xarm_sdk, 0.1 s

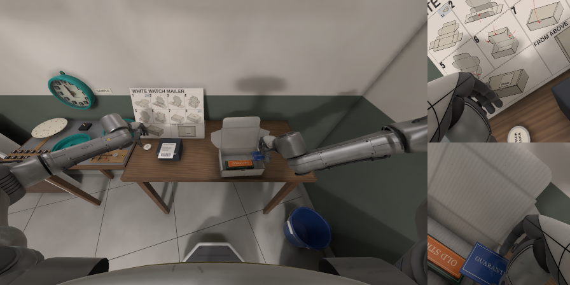R 554 -239 907, 0 0 -100, 100 5 0, 30, tips 14 18 123, 17 80 124, 7 48 68, -11 46 61. L 685 402 877, 0 -1 -100, -100 -5 1, 68, tips 12 -9 134, 25 -94 136, 6 -92 135, -11 -93 131. Base. Head 0 49. Camera 134 1 1478, 66 0 -75, 0 -100 0
right.set_servo_cartesian([554.5, -239.0, 906.7, -180.0, 0.2, 93.0])
right.set_gripper_position(245)
right.move_thumb(14.2, 18.0, 123.4)
right.move_index(17.4, 79.8, 123.5)
right.move_middle(6.9, 48.4, 67.8)
right.move_ring(-10.8, 46.1, 60.9)
left.set_servo_cartesian([684.9, 402.0, 876.6, 179.7, -0.3, -87.0])
left.set_gripper_position(560)
left.move_thumb(11.7, -8.5, 134.0)
left.move_index(24.7, -93.6, 135.7)
left.move_middle(6.1, -92.4, 135.4)
left.move_ring(-10.9, -92.6, 131.3)
base.move(0.0, 0.0, 0.0)
head.move(0.0, 48.7)

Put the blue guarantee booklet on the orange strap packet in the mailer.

right.set_servo_cartesian([553.6, -181.4, 896.9, -179.9, 0.1, 93.1])
right.set_gripper_position(122)
right.move_thumb(15.3, 29.4, 120.7)
right.move_index(18.7, 69.1, 120.0)
right.move_middle(6.8, 48.4, 67.7)
right.move_ring(-10.8, 46.2, 61.3)
left.set_servo_cartesian([684.2, 401.6, 867.3, 180.1, 0.0, -87.0])
left.set_gripper_position(515)
left.move_thumb(11.7, -10.5, 133.9)
left.move_index(24.7, -92.6, 135.7)
left.move_middle(6.1, -90.7, 135.4)
left.move_ring(-11.0, -92.4, 131.3)
base.move(-0.1, -0.1, 0.0)
